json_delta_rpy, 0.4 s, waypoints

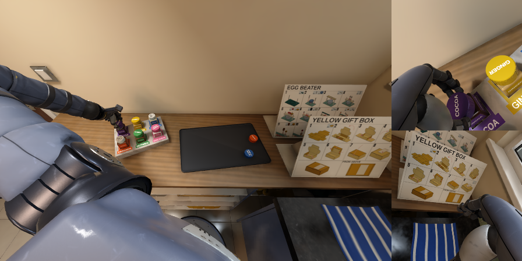R 379 -381 370, 0 0 -100, 100 0 0, 96, tips 15 -12 123, 21 106 124, 4 106 125, -13 107 122, -28 104 102. L 285 668 100, -1 0 -100, -69 -72 0, 37, tips 16 -20 124, 24 -72 125, 5 -73 125, -10 -41 57, -22 -42 52. Base. Head 34 50. Camera 114 42 633, 53 35 -77, 55 -83 0

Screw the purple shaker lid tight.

{"right": {"position": {"x": -0.3, "y": -0.2, "z": 0.1}, "rotation": {"roll": 0.0, "pitch": -0.1, "yaw": 0.0}}, "left": {"position": {"x": -1.7, "y": 0.2, "z": -0.7}, "rotation": {"roll": 0.1, "pitch": -0.2, "yaw": -48.3}, "grip": 0.23, "thumb": {"thumb_x": 1.1, "thumb_y": -27.5, "thumb_z": -7.9}, "index": {"index_x": -1.5, "index_y": 13.0, "index_z": -3.2}, "middle": {"middle_x": 0.2, "middle_y": 12.5, "middle_z": -4.0}, "ring": {"ring_x": -0.8, "ring_y": -1.8, "ring_z": -1.2}, "little": {"little_x": 0.1, "little_y": -0.6, "little_z": -1.0}}, "head": {"pan": -0.1, "tilt": 0.0}}
